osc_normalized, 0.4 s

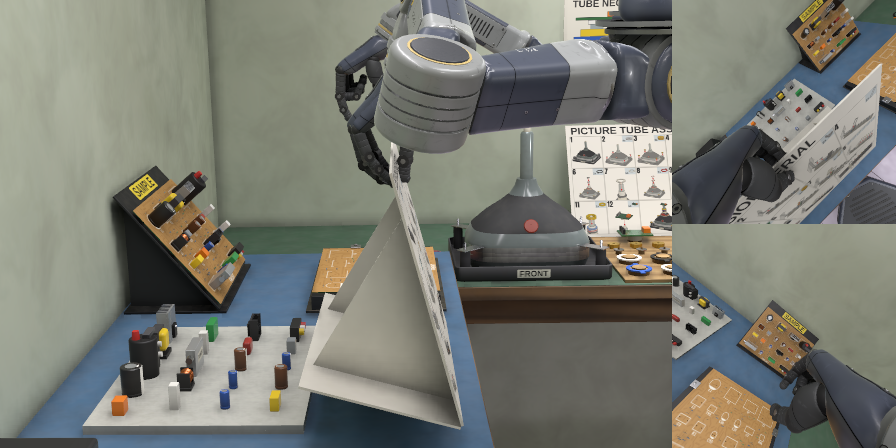R 578 -350 326, 0 -1 -100, 97 24 0, 13, tips 15 27 125, 15 66 126, 6 44 75, -10 40 66, -21 39 60. L 396 116 301, -26 -9 -96, -96 -2 26, 0, tips 16 -40 123, 21 -53 125, 4 -50 124, -12 -47 121, -28 -50 109. Base. Camera 95 1351 531, 29 -93 -22, -96 -29 -3

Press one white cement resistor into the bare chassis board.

[0.000, -0.002, -0.001, 0.000, 0.000, 0.000, 0.74, 0.000, 0.000, 0.000, 0.000, 0.000, 0.000, 0.000, 0.000, 0.000, 0.000, 0.000, 0.000, 0.000, 0.000, 0.000, -0.077, 0.309, 0.445, -0.005, -0.146, -0.199, 1.00, 0.000, 0.000, 0.000, 0.000, 0.000, 0.000, 0.000, 0.000, 0.000, 0.000, 0.000, 0.000, 0.000, 0.000, 0.000, 0.000, 0.000, 0.000]
